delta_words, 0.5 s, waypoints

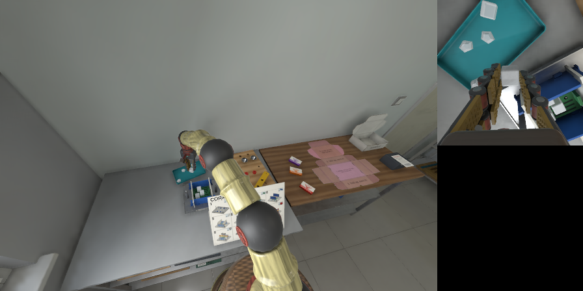R -185 845 648, -1 100 1, 97 1 -26, 27. Base. Camera 1833, 0 70 72, 100 0 0

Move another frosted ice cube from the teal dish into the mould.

R right 82 up 13 near 92 tipnear 1 cw 48 close 5 B500500500
